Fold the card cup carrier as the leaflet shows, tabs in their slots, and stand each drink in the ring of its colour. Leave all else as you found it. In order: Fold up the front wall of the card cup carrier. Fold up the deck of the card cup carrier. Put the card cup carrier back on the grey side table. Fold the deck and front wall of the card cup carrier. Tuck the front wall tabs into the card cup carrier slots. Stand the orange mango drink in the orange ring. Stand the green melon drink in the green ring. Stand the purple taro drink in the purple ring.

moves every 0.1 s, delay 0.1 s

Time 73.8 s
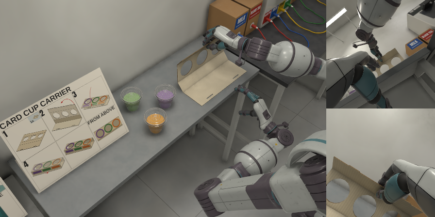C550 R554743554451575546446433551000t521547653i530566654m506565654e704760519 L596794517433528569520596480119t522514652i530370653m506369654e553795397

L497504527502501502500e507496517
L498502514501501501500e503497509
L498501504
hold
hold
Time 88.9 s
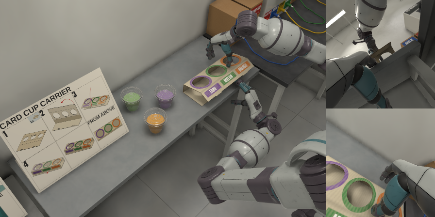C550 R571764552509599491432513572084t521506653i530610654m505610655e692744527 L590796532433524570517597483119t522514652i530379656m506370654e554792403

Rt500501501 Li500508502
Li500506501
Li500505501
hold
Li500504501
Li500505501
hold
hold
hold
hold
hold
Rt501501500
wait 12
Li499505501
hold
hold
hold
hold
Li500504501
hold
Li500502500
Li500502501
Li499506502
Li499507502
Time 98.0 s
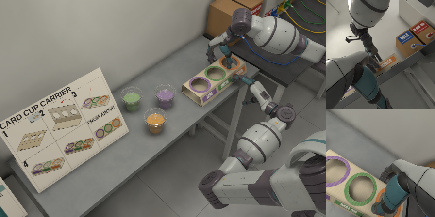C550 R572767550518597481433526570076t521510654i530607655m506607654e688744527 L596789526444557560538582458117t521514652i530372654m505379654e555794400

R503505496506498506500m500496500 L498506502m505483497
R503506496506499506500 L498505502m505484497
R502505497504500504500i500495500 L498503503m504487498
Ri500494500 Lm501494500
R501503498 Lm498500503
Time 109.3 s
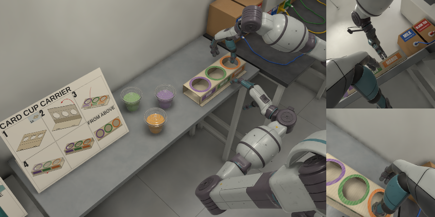C550 R580758553509599492430512570075t521510653i530606655m506605655e701742528 L594785512447562557543578455119t521514652i530370654m506370654e550795391

R565495500503501504500e572499492 L479468452493499494500e477494473
R568497499504501504500e577496487 L467466461490499492500e474489478
R568498498504501504500e579491482 L456464472488499489500e471483486
R567498498504500504500e580484477 L449462482487499488500e470479493
R568499499503500504500e581476472 L446462488487499488500e471476498
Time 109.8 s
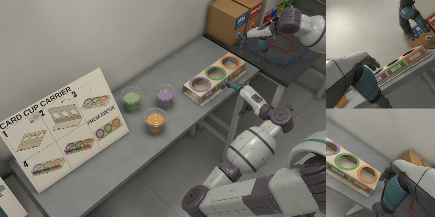C550 R615756553501600500430500572075t521510653i530606655m506605655e742738520 L576768493460580544555560442119t521514652i530370654m506370654e535788380

R565498499503501504500e578468468 L447463490487499489500e473475500
R561498498503501504500e572459466 L448466490487499489500e475475501
R551499498502500503500 L446469489488498489500e476475499
R539499499501500502500 L442474486488498489500e475475493
R524500500501500501500 L438481483488498489500e476478483
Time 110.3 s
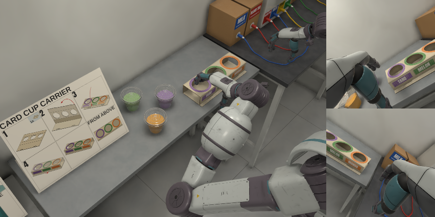C550 R644755552494600506431492572075t521510653i530606655m506605655e777718503 L548752486478595524565532431119t521514652i530370653m506370654e521775378

R510500501 L435490480490497490500e479481474
L436498477491497491500
L437505474492497492500
L439508474493496493500
L441510474494496494500
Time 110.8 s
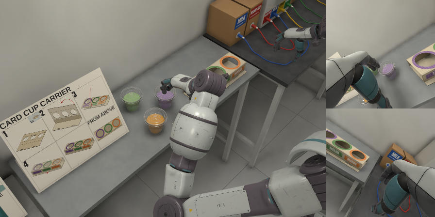C550 R647755553494600506431491572075t521510653i530606655m506605655e780714501 L515751473494600507572509431119t521514652i530370653m506370654e512767361

L450508478495497495500
L462506483496497497500
L477503490497498498500
L491502496
hold
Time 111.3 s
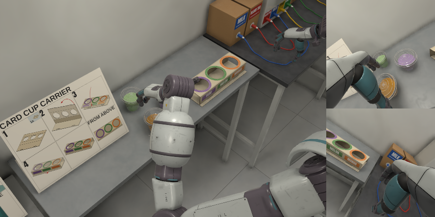C550 R647755553494600506431491572075t521510653i530606655m506605655e780714501 L498754465501600500575499433119t521514652i530370653m506370654e510764352

hold
hold
L499507500t500497501i500506501m500504500
L499515500t500493501i500510501m500507500
L500526500t500490501i500512500m500510500e505507486
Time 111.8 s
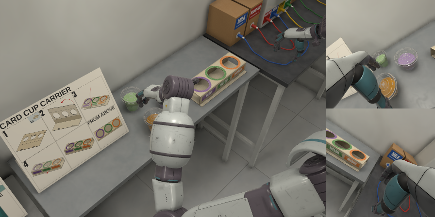C550 R647755553494600506431491572075t521510653i530606655m506605655e780714502 L498757465500600500575499434116t522511653i530377655m506373654e511765351

L500531500t500489500i500510500m500511500
L500523499t500490500i500510500m500511500
Lt500490500i500499500m500511500
L500500500t500489500i500497500m500511500
Lt500489500m499511500
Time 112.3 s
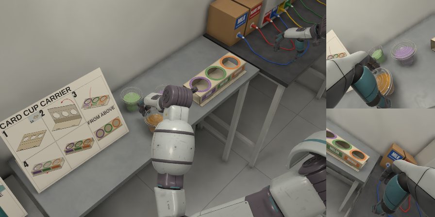C550 R647755553494600506431491572075t521510653i530606655m506605655e780714502 L498766465500600500575500434088t522495653i530384654m506390654e513767346

Lt500499500i500502500m499500500
Lt499495501i500506501m500501500
Lt499490501i500509501m501502500
Lt500485500i500510501m501505500
hold
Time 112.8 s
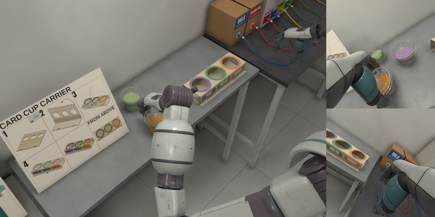C550 R647755553494600506431491572075t521510653i530606655m506605655e780714502 L498766465500600500575500434084t521493654i530386655m506391654e513767346

hold
hold
L500485500
L500470500
L500457500
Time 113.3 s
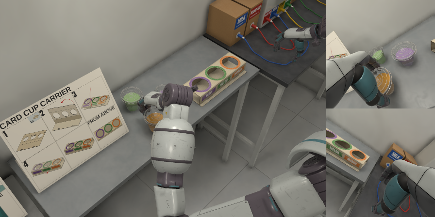C550 R647755553494600506431491572075t521510653i530606655m506605655e780714502 L498758465500600500575500434083t522492653i530386655m506391655e511765349

L502453502e482473517
L510455510e475459516
L519463520e474453519
L532479533500501500500e482462530
L543492544e490473541
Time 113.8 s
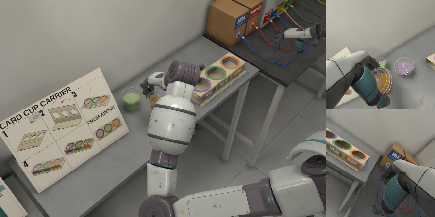C550 R647755552494600506431491572075t521510653i530606655m506605655e779714502 L506740473500600500574500433083t521492653i530386655m506391655e501746360

L549500549500502499500e496479549
L548500550e499480551
L548500549501502500500e504482554
L548499548501502500500e506479554
L548499549e511483555
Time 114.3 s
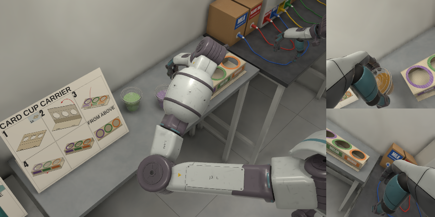C550 R647755553494600506431492572075t521510653i530606655m506605655e779714502 L531741499500600499572500431083t521492653i530386655m506391655e501735388

L548499549501502499500e513479554
L549500549e518483554
L548499549501502500500e525489556
L548499549e531496555
L548500549501502500500e534497553
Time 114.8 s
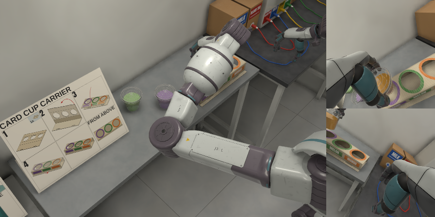C550 R647755553494600506431492572075t521510653i530606655m506605655e779714502 L557741525500600499571499429083t521492653i530386655m506391655e513728419

L548500549e536495551
L548500548501501500500e538494548
L547503547501502500500e533482541
L543507543e525466534
L530513532e518475523
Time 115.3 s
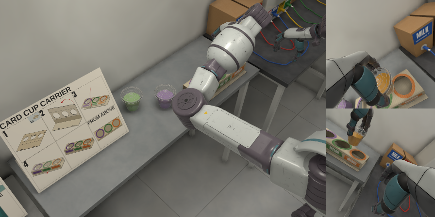C550 R647755553494600506431492572075t521510653i530606655m506605655e779714502 L582742550500600498569499427083t521492653i530386655m506391655e531719443

R500500499 L518516519e513495512
L507512508
hold
hold
L500499500501500500500
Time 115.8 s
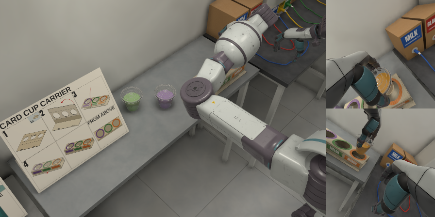C550 R647755552494600506431491572075t521510653i530606655m506605655e780714501 L587747555500600499569499427083t521492653i530386655m506391655e535718447

hold
L500500500
hold
hold
Lt502487500i498509500m500505499
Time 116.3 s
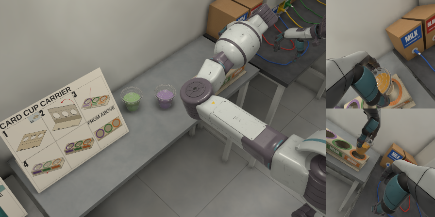C550 R647755553494600506431491572075t521510653i530606655m506605655e780714501 L587747555500600500569500427083t521492653i530386655m506391655e534718447

hold
hold
hold
L502509498
L504520495
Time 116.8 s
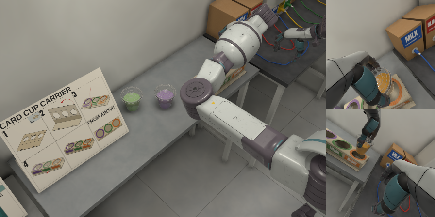C550 R647755553494600506431491572075t521510653i530606655m506605655e780714501 L587748555500600500569500427082t523492653i529387654m506392654e535719446

L504528496
L502529499t499487500i500508501m501504500e499515495
L500525500e499511496
L500520500e500510497
L500514500e500507498
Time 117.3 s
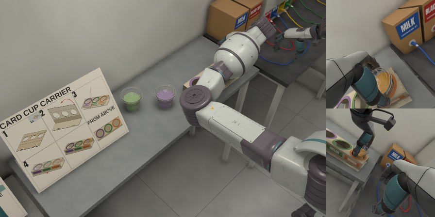C550 R647755553494600506431491572075t521510653i530606655m506605655e780714501 L588763554500600500569500427082t522492653i530387654m506392654e535726444

L500512500e500505498
L500506500
hold
hold
hold
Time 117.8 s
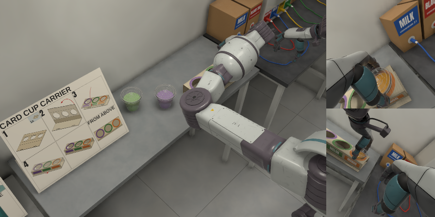C550 R647755553494600506431491572075t521510653i530606655m506605655e780714501 L588765554500600500569500427082t522492653i530387654m506392654e535727444

L500500500t500493500i500504501m500502500
Lt501500500i500501500m500501500
Lt500501500i500499500m500499500
hold
Lt499500500i500499500m500499500
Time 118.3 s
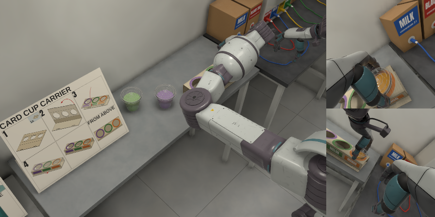C550 R647755553494600506431491572075t521510653i530606655m506605655e780714501 L588765554500600500569500427086t522494653i530385654m506390654e535727444

Lt500501500i500499500m500498500
Lt500505500i500495500m500494500
Lt500511500i500492500m500489500
Lt500513500i500490500m500488500
Lt500511500i500491499m500489500
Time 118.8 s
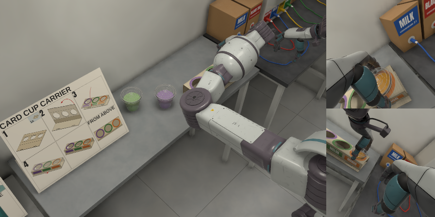C550 R647755553494600506431491572075t521510653i530606655m506605655e780714501 L588765554500600500569500427106t522504653i530375654m506380655e535727444

Lt500509499m500490500
Lt500506499
hold
hold
hold
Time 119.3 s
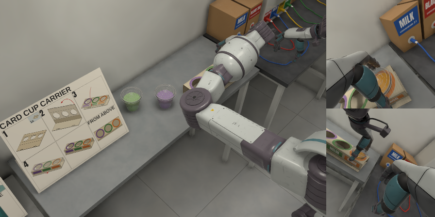C550 R647755553494600506431491572075t521510653i530606655m506605655e780714501 L588765554500600500569500427119t522514652i530370653m506370655e535727444

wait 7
L500494500
L500482500
L498472499
L494469496
L481476490e485487491
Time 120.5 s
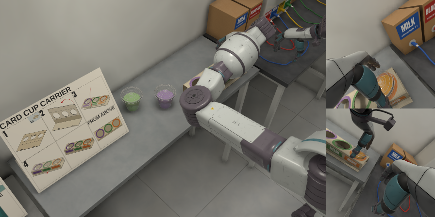C550 R647755553494600506431491572075t521510653i530606655m506605655e780714501 L588757554500600500569500427119t522514652i530370653m506370655e534723444

L463488481500499500500e472494476
L449499474e464501464
L443502471e463502459
L442501470499499499500e465501457
L443500470499498500500e467501456
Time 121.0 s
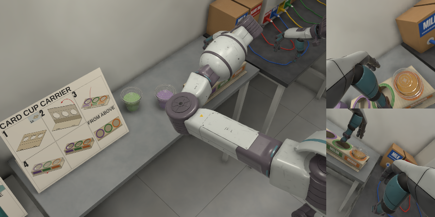C550 R647755552494600506431491572075t521510653i530606655m506605655e780714501 L565753542500600500569500428119t522514652i530370653m506370655e516722426

L443501471e470500456
L443501471500499500500e473499455
L442500471500498500500e475498454
L442501470e478498455
L443502470e480498454
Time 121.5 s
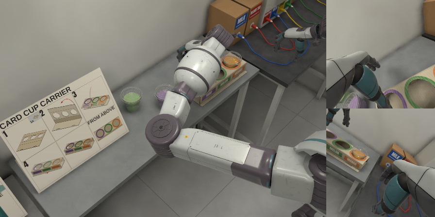C550 R647755552494600506431491572075t521510653i530606655m506605655e780714501 L531753525500600500571500430119t522514652i530370653m506370655e502722402

L443501470500499499500e483497456
L443500470500498500500e485496456
L442500470500498500500e487495457
L443500471e489494458
L443502471500499500500
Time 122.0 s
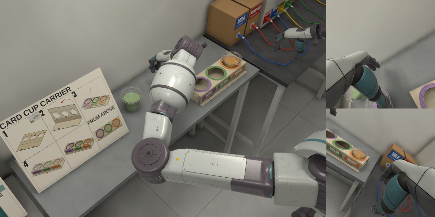C550 R647755553494600506431491572075t521510653i530606655m506605655e780714501 L503754511500600500573500431119t522514652i530370653m506370655e494720379

L444501471500498500500
L446501472
L453501476e496494473
L465500482
L480500489
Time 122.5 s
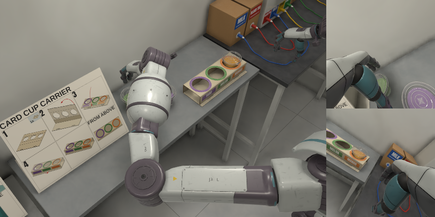C550 R647755552494600506431491572075t521510653i530606655m506605655e780714501 L476754497500600500574500433119t522514652i530370653m506370655e492718363

L492499496
hold
hold
L500501500500499500500
hold
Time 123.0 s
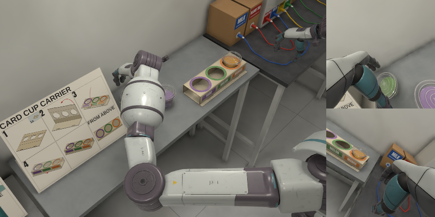C550 R647755553494600506431491572075t521510653i530606655m506605655e780714501 L473754495500600500574500433119t522514652i530370653m506370655e492717362

L500500500
L500503501t500493502i500507501m500503500
L499510503t500490502i500511501m500507500
L498521504t500487501i500512501m500510500
L499531503t500489500i500511500m500511500
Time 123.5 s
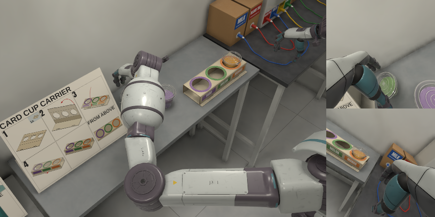C550 R647755552494600506431491572075t521510653i530606655m506605655e780714501 L472757496500600500575500433110t522507653i530380655m506375655e492719362

L500529501t500493500i500510500m500511500
L500515500i500499500m500511500
Lt499511498m500511500
Lm500511500
Li500499500m500511500
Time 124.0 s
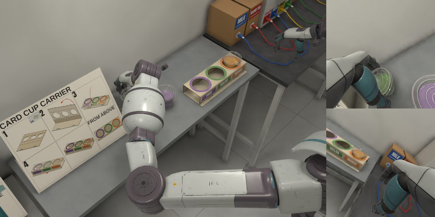C550 R647755553494600506431491572075t521510653i530606655m506605655e780714502 L472766496500600500575500433096t521504654i530384655m506392655e493723362

Lt500494500i500502500m500499500
Lt501486502i500506501m500497500
Lt501482502i500509501m500498500
Lt500486501i500508501
Li500506500m500504499
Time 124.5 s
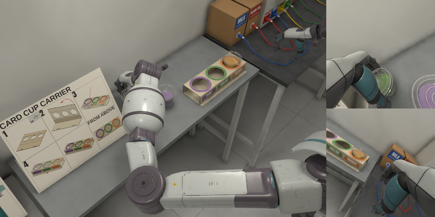C550 R647755553494600506431491572075t521510653i530606655m506605655e780714501 L472766496500600500575500433085t522497655i530388655m506394655e493723362

Lt500491500i500506500m500505499
Lt500491500i500507500
Lt500490500m500505499
Lt500489500i500507500m500506500
hold
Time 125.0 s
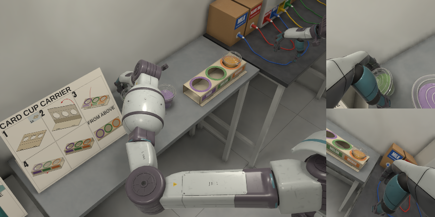C550 R647755553494600506431491572075t521510653i530606655m506605655e780714501 L472766496500600500575500433083t521496654i530390655m506395654e493723362

hold
hold
L500498500
hold
hold
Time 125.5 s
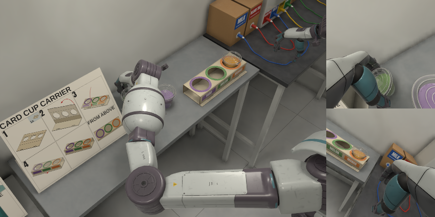C550 R647755553494600506431491572075t521510653i530606655m506605655e780714501 L472766496500600500575500433083t522496654i530391655m506396655e493722362

hold
L500486499e498491500
L500472500
L500459500
L503456500
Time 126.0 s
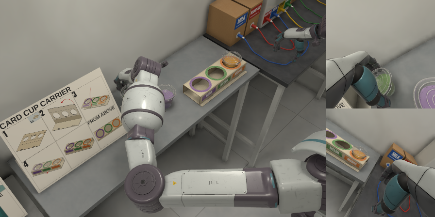C550 R647755553494600506431491572075t521510653i530606655m506605655e780714502 L472756496500600500575500433083t522496654i530391655m506396655e492718363

L509455504
L519461508e499485514
L537476516499501500500e501491521
L552490522499502500500e503497526
L560499526e505503532
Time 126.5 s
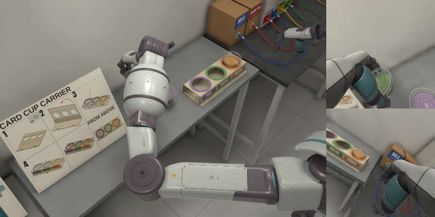C550 R647755552494600506431491572075t521510653i530606655m506605655e780714501 L483740500500600500574500433083t521496654i530391655m506396655e492713371

L560500526500502500500e506503534
L560501525500502500500e508503537
L560499524500502500500e510503539
L560499525e512502541
L560500525500502500500e514501543
